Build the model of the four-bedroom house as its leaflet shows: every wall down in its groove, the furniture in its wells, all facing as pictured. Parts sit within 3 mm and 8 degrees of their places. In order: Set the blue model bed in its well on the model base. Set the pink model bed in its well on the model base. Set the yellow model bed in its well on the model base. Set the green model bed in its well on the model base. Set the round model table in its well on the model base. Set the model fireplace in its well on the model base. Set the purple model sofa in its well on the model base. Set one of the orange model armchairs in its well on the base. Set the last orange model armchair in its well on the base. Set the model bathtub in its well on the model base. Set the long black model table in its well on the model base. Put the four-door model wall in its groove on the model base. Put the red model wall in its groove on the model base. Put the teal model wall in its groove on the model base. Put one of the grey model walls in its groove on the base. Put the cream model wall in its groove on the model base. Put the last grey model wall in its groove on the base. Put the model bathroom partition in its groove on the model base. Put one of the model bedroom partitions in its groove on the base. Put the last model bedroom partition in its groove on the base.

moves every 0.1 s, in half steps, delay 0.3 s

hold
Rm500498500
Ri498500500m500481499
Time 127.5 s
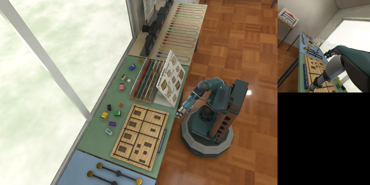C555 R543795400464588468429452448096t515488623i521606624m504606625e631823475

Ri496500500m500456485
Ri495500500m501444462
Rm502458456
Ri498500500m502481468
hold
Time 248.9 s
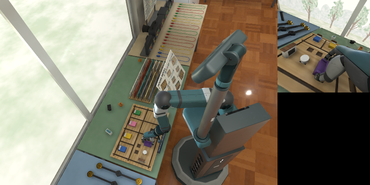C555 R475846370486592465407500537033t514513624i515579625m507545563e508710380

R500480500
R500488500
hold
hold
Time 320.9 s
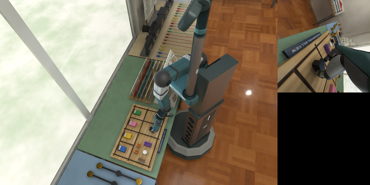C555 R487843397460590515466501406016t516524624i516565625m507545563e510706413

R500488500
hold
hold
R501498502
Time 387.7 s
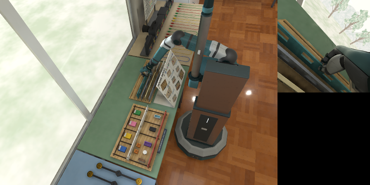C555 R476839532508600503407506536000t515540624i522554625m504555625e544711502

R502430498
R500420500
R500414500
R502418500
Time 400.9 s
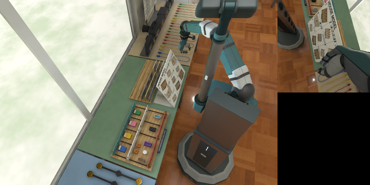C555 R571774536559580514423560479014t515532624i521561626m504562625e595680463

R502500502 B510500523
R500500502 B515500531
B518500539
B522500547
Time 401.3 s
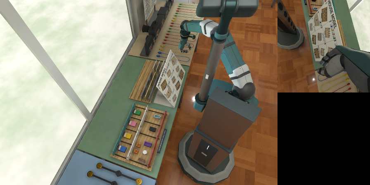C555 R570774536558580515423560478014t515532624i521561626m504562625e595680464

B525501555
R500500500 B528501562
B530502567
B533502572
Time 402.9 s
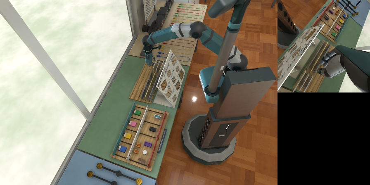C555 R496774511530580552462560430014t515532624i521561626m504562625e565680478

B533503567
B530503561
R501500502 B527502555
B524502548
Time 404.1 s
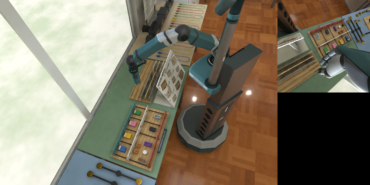C555 R467774472502580560499560420014t515532624i521561626m504562625e544680475

hold
hold
R507516505502490495500 B500500500
R516534510501480488500
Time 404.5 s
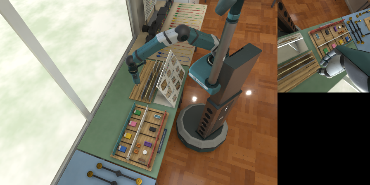C555 R467774471501580560500560420014t515532624i521561626m504562625e543680475

R522556518501468479500
R530572523500460473500
R533582526495454469500
R535582525493454468500
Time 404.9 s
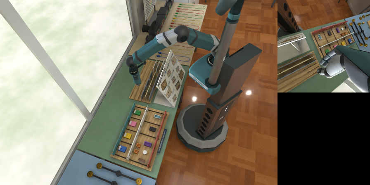C555 R468777472500579561508560421014t515532624i521561626m504562625e542682475

R536584527490454467500
R535584529487456466500
R535586529483456466500
R534586528478458466500
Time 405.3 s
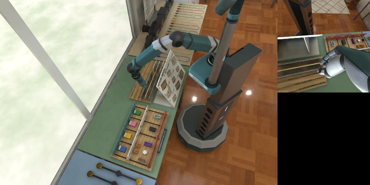C555 R475794477499581558545552428014t515532624i521561626m504562625e536692476

R534584528477460467500
R532582529475464468500
R526572525478472473500
R522558518480478479500
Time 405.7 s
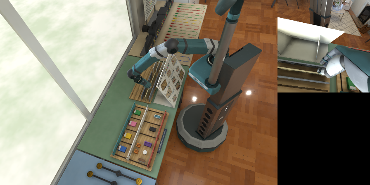C555 R482812483502588548577529443014t515532624i521561626m504562625e529708478

R517542512483484484500
R511528508488490490500
R506514504495494494500
hold
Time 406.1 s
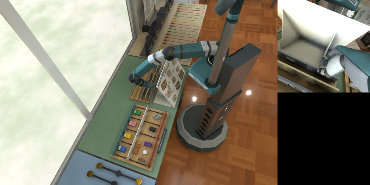C555 R489828488512594533591502460014t515532624i521561626m504562625e526727482

R499500498
R500500500501500502500
hold
hold
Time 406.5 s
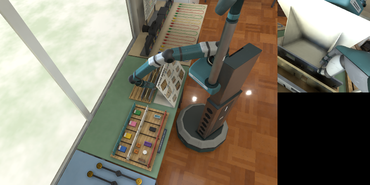C555 R490832489516594529593495465014t515532624i521561626m504562625e526733483

hold
R502514499500500504500
R504530498501500506500
R504534498
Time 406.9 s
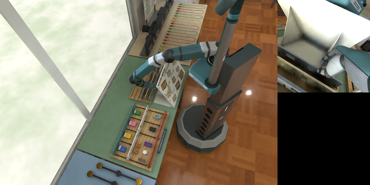C555 R490832489515595529593496465014t515532624i521561626m504562625e526732483

R500528500501502502500
R500518500
hold
hold
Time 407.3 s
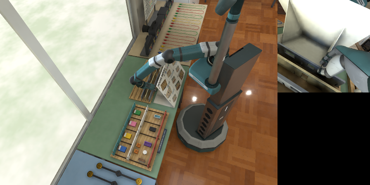C555 R491837489513595529593498464014t515532624i521561626m504562625e526734483

hold
Rt500505500i500494500m500495500
hold
Ri500493500m500495500
Rt500504500i500493499m500494500
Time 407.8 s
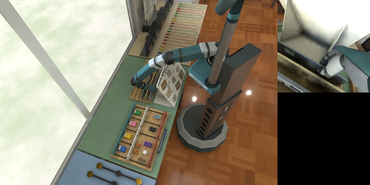C555 R491839489513595529593499464014t515532624i521561626m504562625e526736483

Rt500499500i500497499m500495500
Rt500501500i500497499m500497500
Rt501510496i500493497m500499498
Rt502520493i499488496m500497497
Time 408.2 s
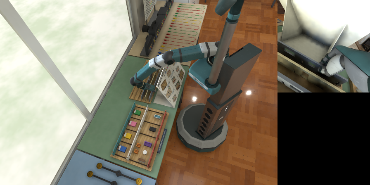C555 R491839489513595529593499464004t515536625i521555626m504556626e526736483

Rt503525489i498484493m500494496
Rt503523491
Ri500483493
Ri503483493
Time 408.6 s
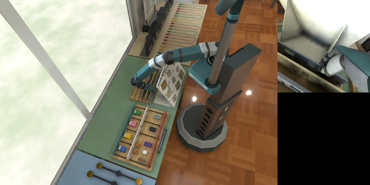C555 R491839489513595529593499464002t515537624i522553626m504554625e526736483

hold
hold
Ri496490495
Rt500523490
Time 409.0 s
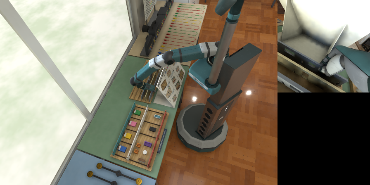C555 R491839489513595529593499464000t516538624i522553626m504554625e526736483

Rt499523490i495489495
hold
Rt499522491m501493497
hold
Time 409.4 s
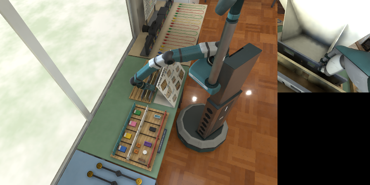C555 R491839489513595529593499464001t517538624i524553626m504554625e526736483

hold
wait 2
R500474500
R500446500
R500426500
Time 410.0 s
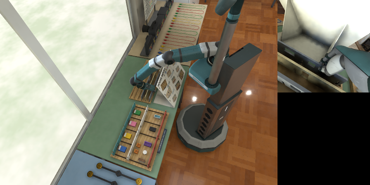C555 R491839489513595529593499464000t516539624i523554626m505555625e526736483

R502420499500500500500
R500418500
R500416500
R502418499
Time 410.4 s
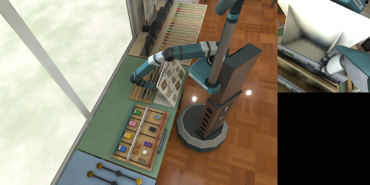C555 R491830489512595529593499464000t515539624i523554626m505555625e526726483

R502418499
R500418500
R500418500
R500420500
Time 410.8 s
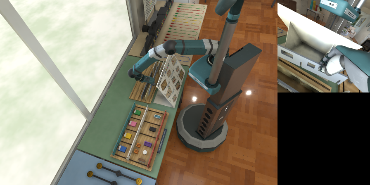C555 R491812489512595529593500464000t515539624i523554626m505555625e528711483

R504418503503504501500
R506420508509512504500
R513422516514522511500
R517434525521534516500
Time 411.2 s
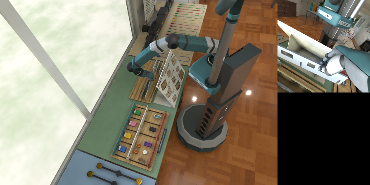C555 R491795489512595529593499464000t515539624i523554626m505555625e532699483

R522444531526544521500
R524454535529550521500
R525458537527554522500
R523462538525554523500
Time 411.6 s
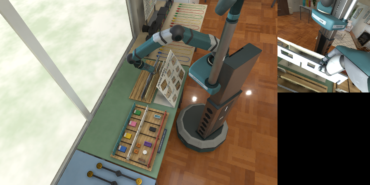C555 R493779493509592537586511451000t515539624i523554626m505555625e539685485

R523464538524554521500
R524468539522556521500
R525472541519558520500
R527476540519558520500
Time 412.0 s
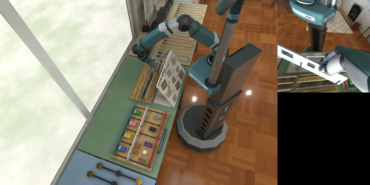C555 R498769501512585552558536427000t515539624i523554626m505555625e550672489

R528478542516558519500
R528482542514558520500
R528486542513558518500
R528490542512558519500
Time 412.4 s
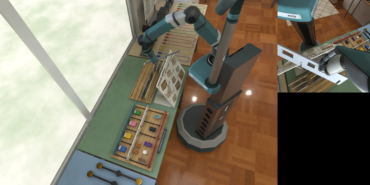C555 R504763510523579557517554418000t515539624i523554626m505555625e560663493

R529494544512560519500
R530498543509560518500
R530502541509558518500
R525502537506550517500
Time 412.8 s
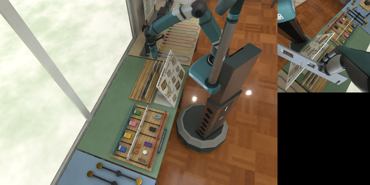C555 R510760519536578552474562426000t515539624i523554626m505555625e570657496

R522502531504542513500
R518502522503532510500
R512500514501520506500
R504500507502510504500
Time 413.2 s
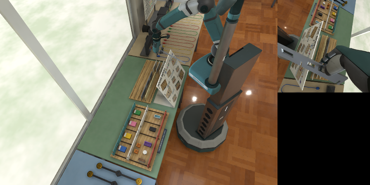C555 R517760528545580539439560448000t515539624i523554626m505555625e578653498

R502500504
hold
hold
hold
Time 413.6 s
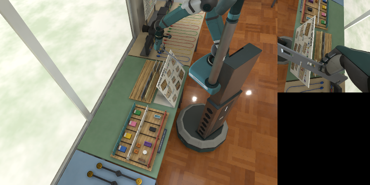C555 R520761531547582533428557461000t515539624i523554626m505555625e581652498

B499500498
B495500492
B490500484
B484500476
B478501468
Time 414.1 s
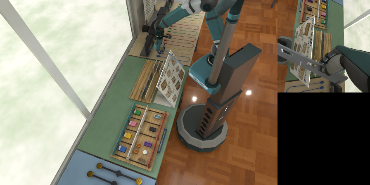C555 R520761531547582533427557461000t515539624i523554626m505555625e582652498

R502498499 B473501459
R503498501 B469501453
B464502447
B460502439
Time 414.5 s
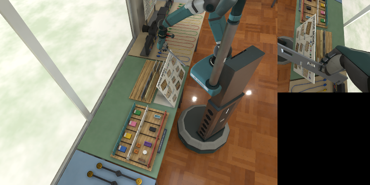C555 R527761532549582529425557466000t515539624i523554626m505555625e587652495

B457503434
B453503429
B450503426
B448504423
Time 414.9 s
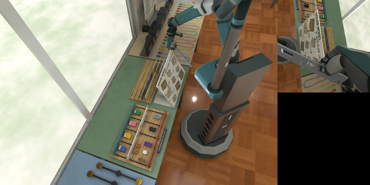C555 R545761533553582521421557479000t515539624i523554626m505555625e598652487

B447504418
R502500501 B445504417
B445504418
B445505417
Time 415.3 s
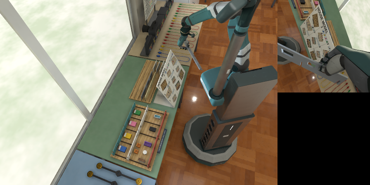C555 R570761529556582509418557497000t515539624i523554626m505555625e611652473

B445505417
B447504420
B449504424
B451504426
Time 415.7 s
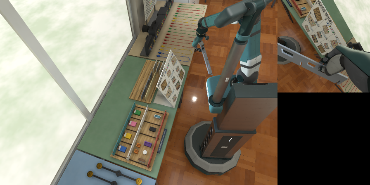C555 R597761519557582495420557517000t515539624i523554626m505555625e622652453

B453504430
B457503436
B460503441
R498500502 B464503447
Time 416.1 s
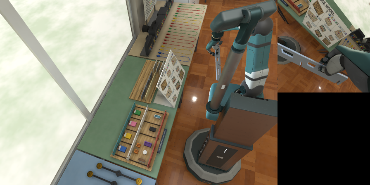C555 R618761503554582482426557536000t515539624i523554626m505555625e628652433

B469502454
B474502463
B479502470
B485501478
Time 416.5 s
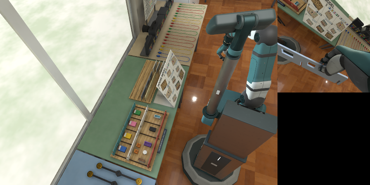C555 R632761487550582472434557549000t515539624i523554626m505555625e628652417

R500500500 B490501486
R498500502
B496501498
B492501500
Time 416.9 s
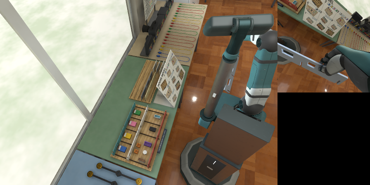C555 R637761478547582467439557555000t515539624i523554626m505555625e627652408

B485501503
B478501509
B471500514
B464500519
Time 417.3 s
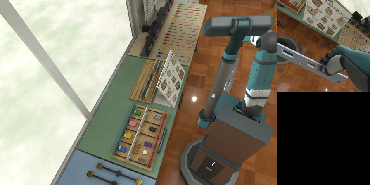C555 R637761476546582467439557555000t515539624i523554626m505555625e626652406

B458500521
B452499523
B447499526
B442498526
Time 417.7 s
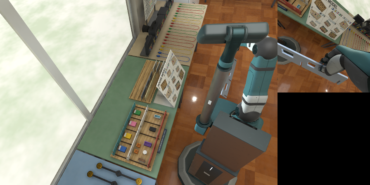C555 R628761467547582467438557555000t515539624i523554626m505555625e618652397

B438498527
B434497527
B431497527
B428497526
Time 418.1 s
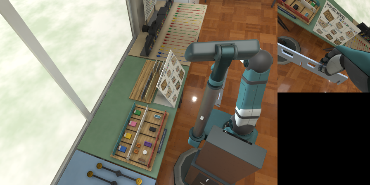C555 R609761449549582470436557551000t515539624i523554626m505555625e603652379

B428497525
R500500500 B426497525
B426497524
B427497523
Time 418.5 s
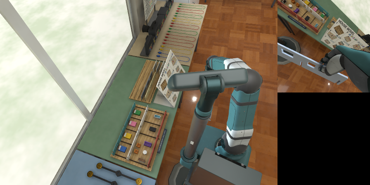C555 R585761425551582474432557546000t515539624i523554626m505555625e584652355

B428497522
B430497520
B433498518
B436498517
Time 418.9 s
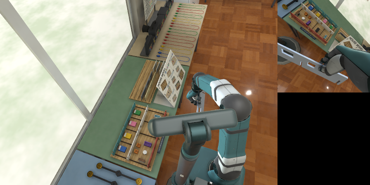C555 R561761397553582478429557541000t515539624i523554626m505555625e566652327

B439498517
B445498516
R502500500 B450498514
B455499512
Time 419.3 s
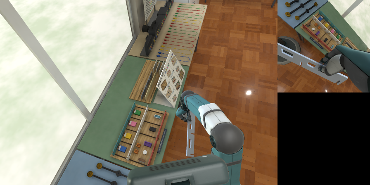C555 R542761370554582481426557536000t515539624i523554626m505555625e552652301

B461499510
B467499509
B473499508
B480499504
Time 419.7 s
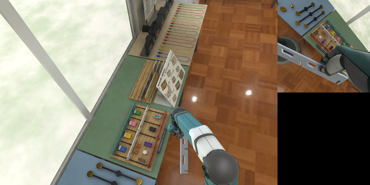C555 R529761348555582484424557533000t515539624i523554626m505555625e542652280

B488499502
hold
B501499508
B504499523
